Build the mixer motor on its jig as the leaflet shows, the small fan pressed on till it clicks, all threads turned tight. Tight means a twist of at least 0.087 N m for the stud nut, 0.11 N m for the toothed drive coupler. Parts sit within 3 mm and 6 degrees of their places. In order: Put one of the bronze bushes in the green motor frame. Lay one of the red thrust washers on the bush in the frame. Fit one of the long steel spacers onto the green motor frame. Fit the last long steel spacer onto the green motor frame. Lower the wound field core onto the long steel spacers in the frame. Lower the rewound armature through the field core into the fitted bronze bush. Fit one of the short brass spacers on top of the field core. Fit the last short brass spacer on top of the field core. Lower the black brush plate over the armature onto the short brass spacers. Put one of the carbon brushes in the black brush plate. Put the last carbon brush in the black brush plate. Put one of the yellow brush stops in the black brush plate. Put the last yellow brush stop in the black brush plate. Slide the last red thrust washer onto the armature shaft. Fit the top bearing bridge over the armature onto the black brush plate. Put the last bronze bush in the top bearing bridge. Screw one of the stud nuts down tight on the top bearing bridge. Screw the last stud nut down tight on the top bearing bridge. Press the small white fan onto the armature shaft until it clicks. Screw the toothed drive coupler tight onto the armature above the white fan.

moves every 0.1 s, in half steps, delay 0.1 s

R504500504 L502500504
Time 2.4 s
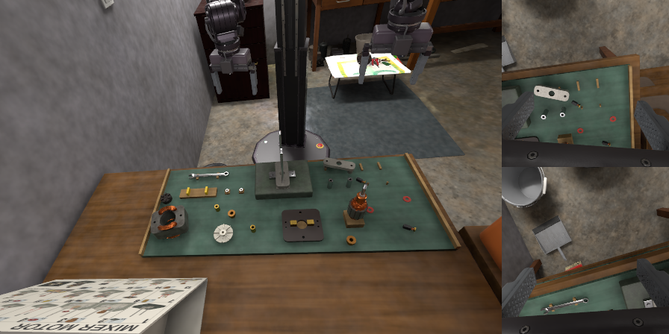C547 R477601429501600500597499474110e478564519 L578588398500600500597500474110e626491452

R502490502496500500500
R502472502490500500500
R502458504484500500500
R502452504480500500500
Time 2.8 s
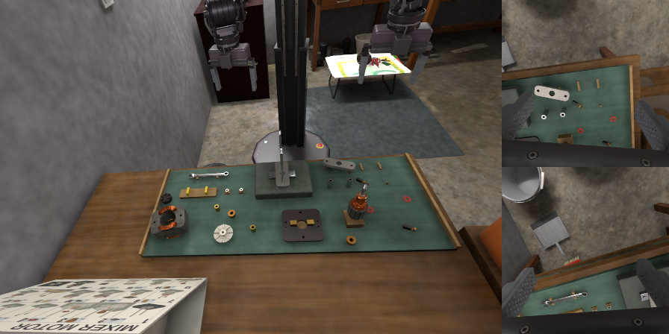C547 R477596428501600495597498474110e479564520 L578588398500600500597500474110e626491452

R502456502482500500500
R502468502488500500500
R502482502494500502500
hold
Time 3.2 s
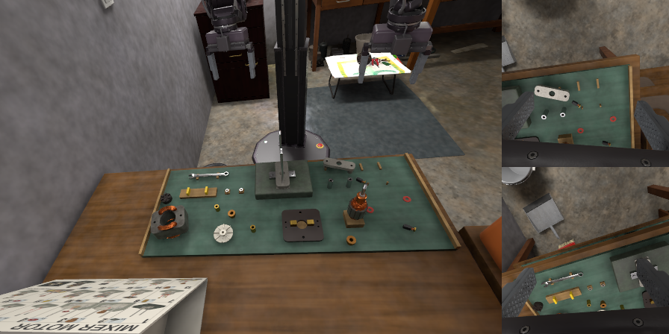C547 R477587429500599483597495475110e479565524 L578587398500600500597500474110e626491452

hold
R504500502500500500500
hold
B502500501
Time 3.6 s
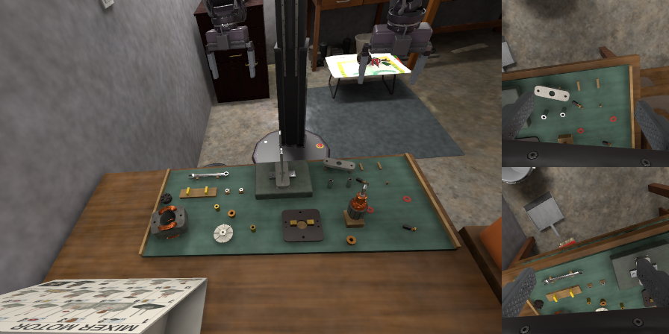C547 R477587429500598483597495475110e479565524 L578588398500600500597500474110e626491452

B506500502
R502502500 B513500505
B519500507
B525500510
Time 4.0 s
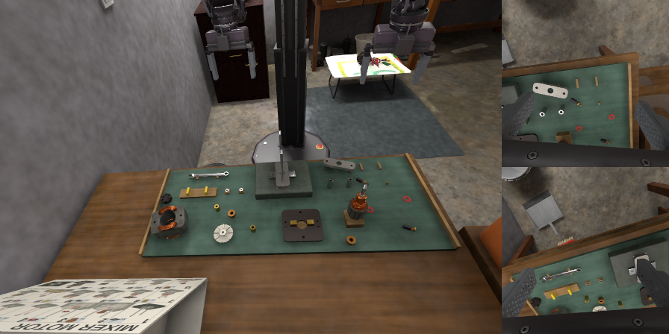C547 R477587425500598482597495476110e478565521 L579587395500600500597500475110e626491449

B530500512
L504502502 B535500513
B537500515
B541500516
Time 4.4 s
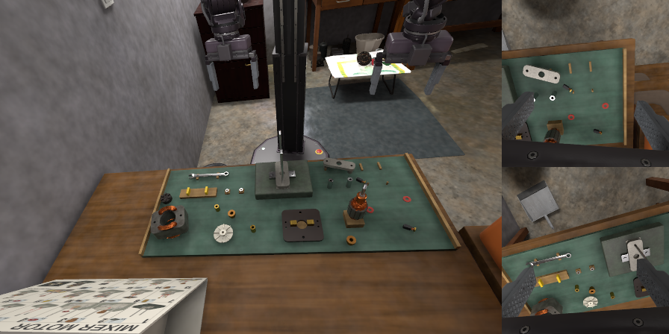C547 R480587407501598483598496480110e475565501 L583588382500600500598500480110e625491436

B544500517
B546500517
B546499517
B545500517
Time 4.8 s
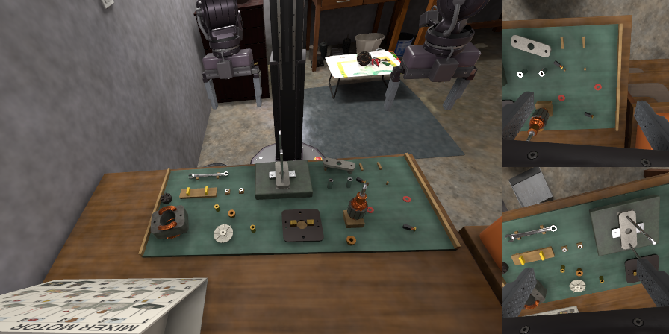C547 R481588383502599483599495485110e473565477 L584588363500600500599500485110e624491420

B544500517
B542500516
B539500516
B536500514
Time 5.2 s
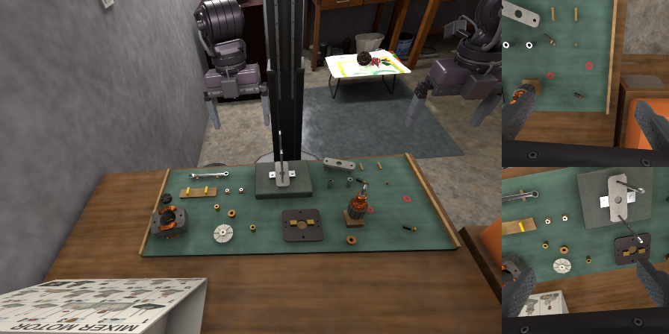C547 R485587363503599483599496490110e471565456 L590588349500600500600500490110e626491407

B532500512
B526500510
B520500508
B515500506
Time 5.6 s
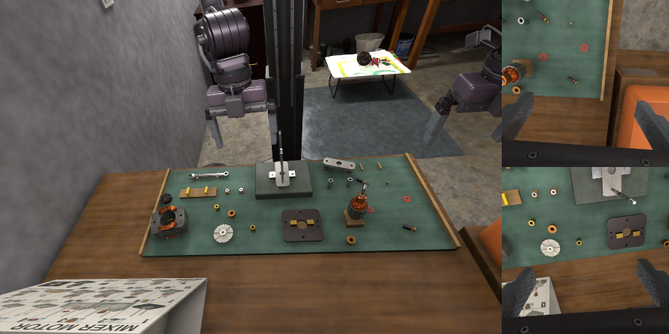C547 R488588349503599483600496494110e471565443 L593588338500600500600500493110e628491399

B509500503
hold
hold
hold
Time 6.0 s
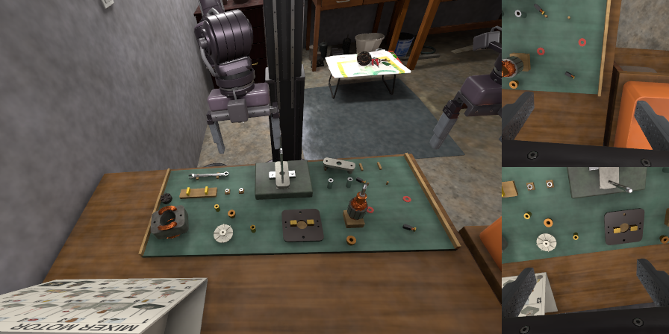C547 R489587347503599483600496494110e471565440 L594588337500600500600500494110e628491397

hold
hold
hold
hold
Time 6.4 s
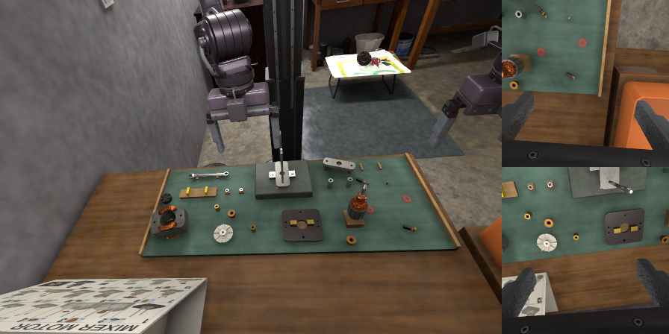C547 R489587347503599483600496494110e471565440 L593588337500600500600500494110e628491397

L496496504500506500500
L494494502498512500500
L492492500496520500500
L490492500496528498500
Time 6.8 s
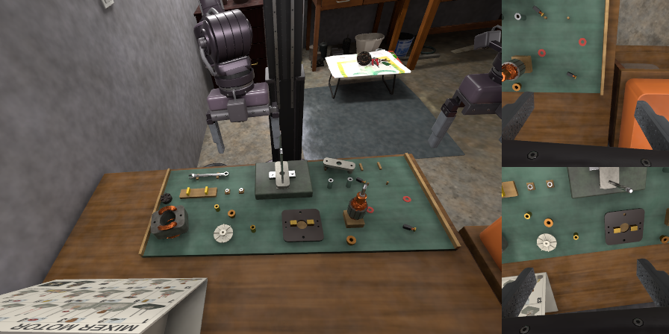C547 R489587347503599483600496494110e471565440 L593587337500600499599500485110e628491397

L488492498496534498500
L486490496496540498500
L484486498496546498500
L482484498494552498500
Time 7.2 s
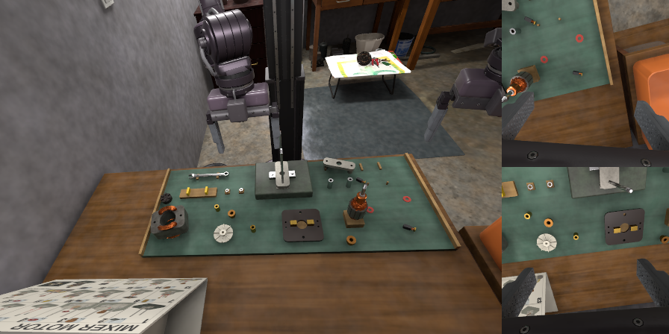C547 R489587347503599483600496494110e471565440 L590586336500600496591498459110e627490397

L482486498494558496500
L480486498494564494500
L478484496494568494500e490480492
L478482498494572492500
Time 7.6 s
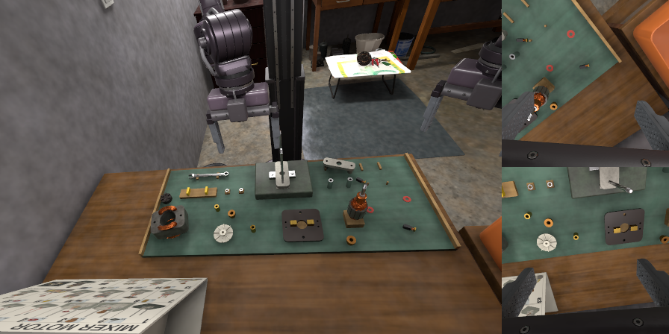C547 R489587347503599483600496494110e471565440 L586583335500600491557492418110e627486396

L476480498492574492500
L476482500492576492500
L478482502492578490500
L476482502492578488500
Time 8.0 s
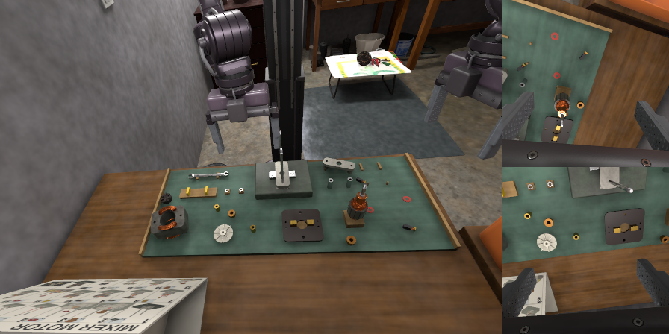C547 R489587347503599483600496494110e471565440 L581579334500599485501485401110e627483397

L476484502494578486500
L476484502494578486500
L476482504492576486500e494480498
L478482506492572486500e494480498
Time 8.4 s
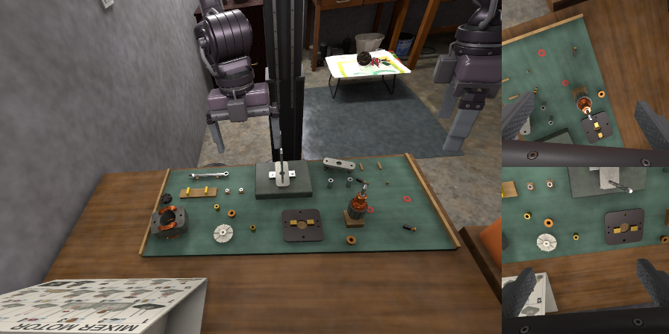C547 R489587347503599483600496494110e471565440 L577576334499598480450483415110e626481397

L480484508494570486500e494484498
L482488508494566486500
L482486506494562486500
L484488506494558486500
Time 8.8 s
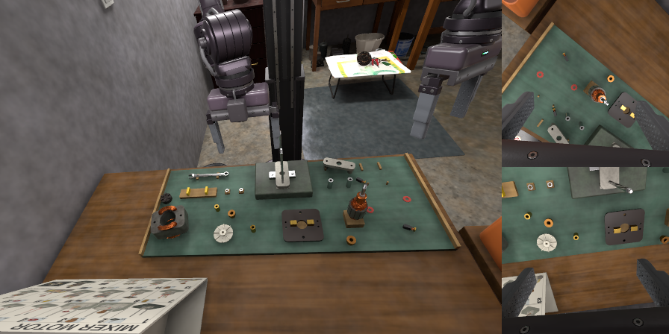C547 R489587347503599483600496494110e471565440 L572573336498597475409488460110e626476398

L484488506494552488500
L486490508496546488500
L488492508496540490500
L490492506496534492500
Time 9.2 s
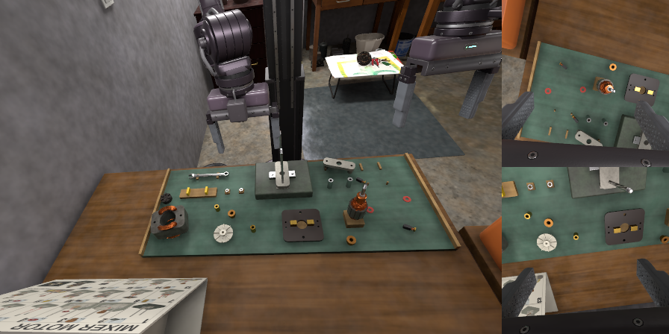C547 R489587347503599483600496494110e471565440 L570571337497596472400495496110e626474398

L492492506496526492500
L494494504498520494500
L494496504500512496500
L496498504500506498500
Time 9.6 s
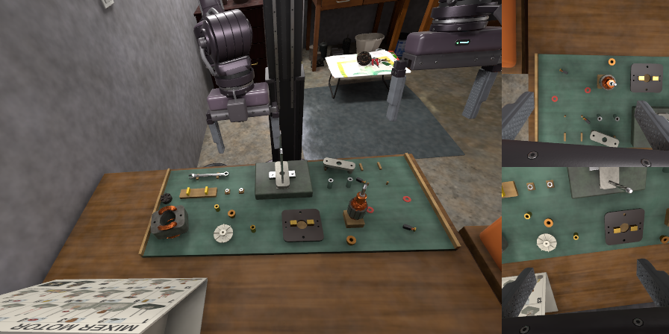C547 R489587347503599483600496494110e471565440 L569570337496596471401500512110e625473398

hold
L498498502
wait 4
L496498506
L496496506
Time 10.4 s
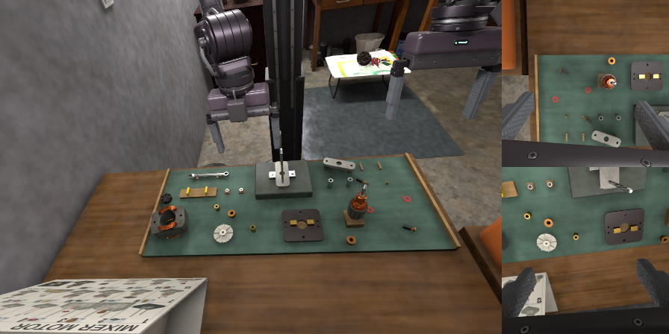C547 R489587347503599483600496494110e471565440 L569570337496596471401500513110e625473398

hold
hold
hold
R498498502
R500494498496498502500
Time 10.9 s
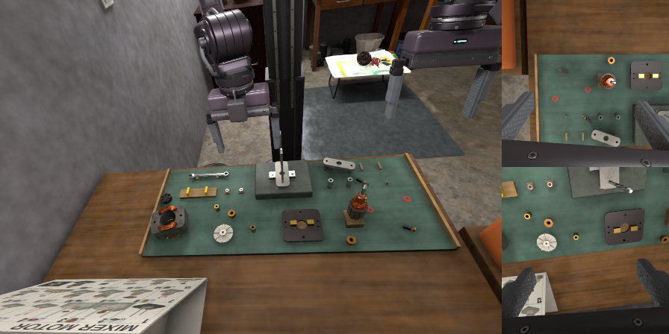C547 R489587347503599483600496494110e471565440 L568570338496596471401500513110e626473398

R504486488492492504500
R506474476486486506500
R512462466480478508500
R519452458474472512500
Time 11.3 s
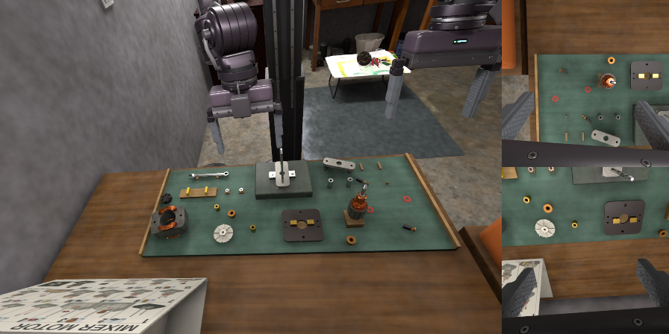C547 R490583343501597475600500502110e469565438 L568570338496596471401500513110e626473398

R527444452468466516500
R535434450464458518500
R543430453462452522500
R552428461460448526500
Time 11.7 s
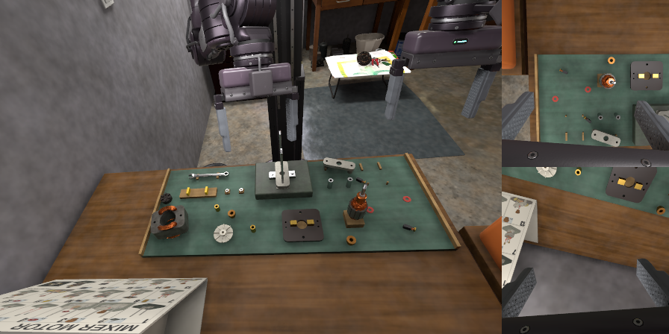C547 R497570332498588452594518529110e462562430 L568570338496596471401500513110e626473398

R558432469460442530500
R562442479460436536500
R562454489462432540500
R560464499467428544500
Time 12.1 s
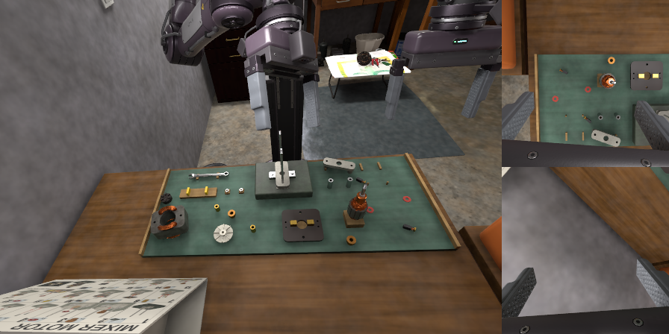C547 R511557325505570429563553557110e449555419 L568570338496596471401500513110e626473398

R558474507471426550500
R550484509473426554500e447428443
R536494512475428554500e447420449
R518506514477430556500e450420461
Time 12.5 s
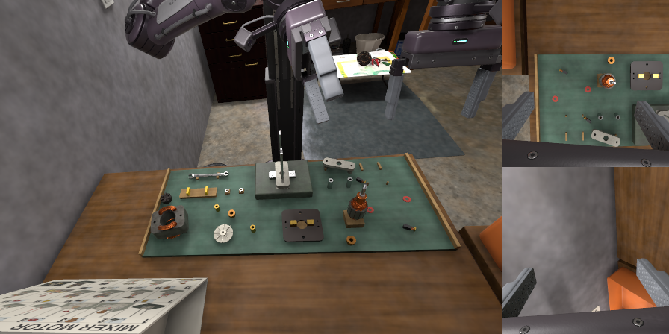C547 R523552325521559422500580560110e437542407 L568570338496596471401500513110e626473398

R502518514481432560500e452416465
R482524514483436560500e456412473
R462528510487440558500e456412483 Le494494496
R442532509493444558500e458412491
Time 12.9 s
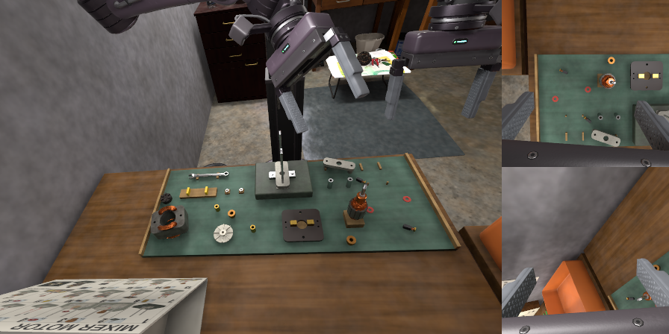C547 R521558328533562429432568529110e423518399 L568570338496596471401500513110e625473399

R426532507495448556500e460414498
R412530507499454552500e462418506
R402526507503458548500e462420512
R394522511507462544500e466424518
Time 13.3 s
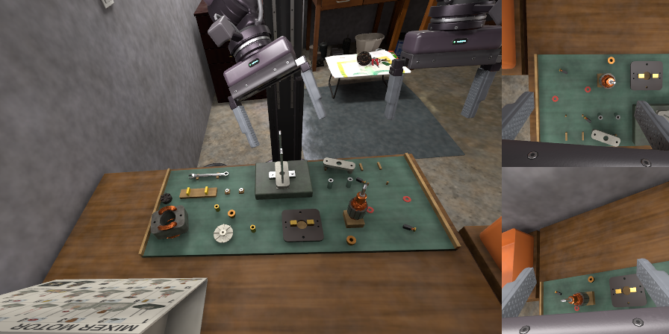C547 R502565329529575440406534497110e413499401 L568570338496596471401500513110e625472398

R390516515508466540500e468434522
R392510517510470536500e474444524
R398506521512474530500e476448528
R406502523512478524500e478456528
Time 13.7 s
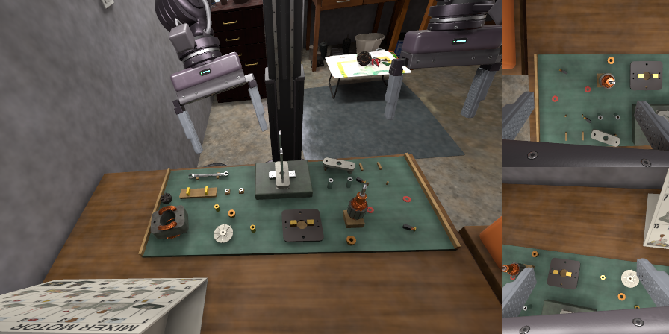C547 R481567333520585451403510478110e408489406 L568569338496596471401500513110e625472398

R412500525512480520500e482460528
R422498527512482514500e484466528
R432496529512486510500e486474526
R444496527510488508500e490478520
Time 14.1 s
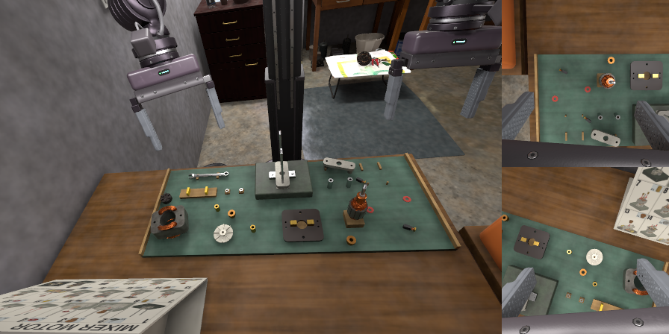C547 R463568338516591462407501463110e402480414 L568570338496596471401500513110e625472398

R454496525508490508500e492484516
R462496522508492506500e496486512
R474496518506494502500e496492510
R482496512504496500500e498494506
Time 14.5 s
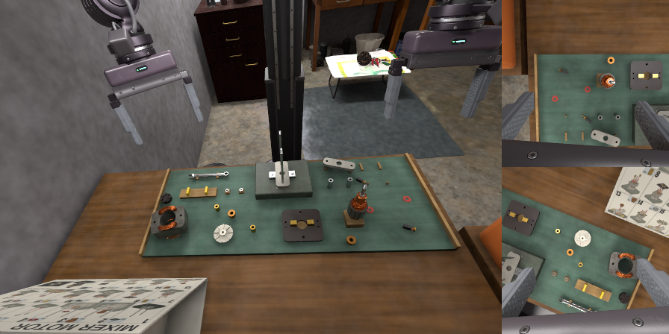C547 R452567344515594469410500456110e399475421 L568570338496596471401500513110e625472398

R490498510
R496498506502498502500
hold
R502498502500500500500
